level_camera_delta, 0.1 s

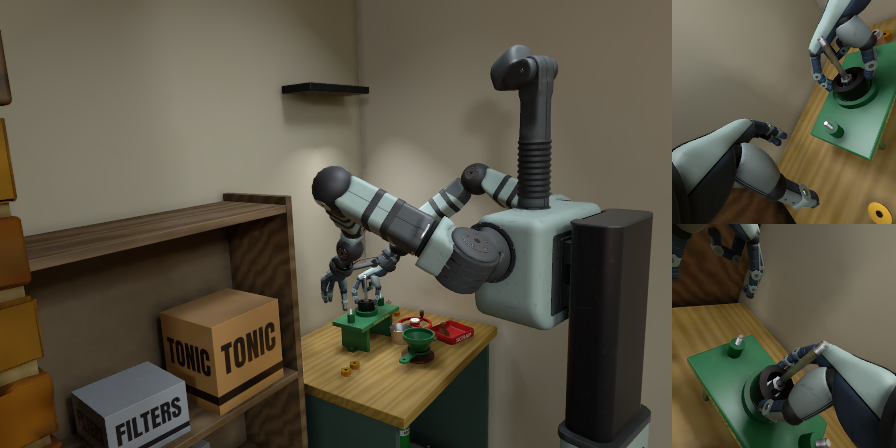R 68 509 1418, -10 96 -26, -93 1 38, 45, tips 13 12 104, 20 69 105, 6 70 105, -8 37 47. L -23 467 1298, -1 100 -1, 54 0 -84, 75, tips 13 4 104, 20 -83 105, 5 -83 105, -8 -34 56. Base. Camera 639, -1 18 98, 100 5 0

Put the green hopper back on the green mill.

R501511499500500500485t502521496i499486498m500493499r500500500 L500500500500500500499t500500500i500500500m500500499r500500500 B500500500
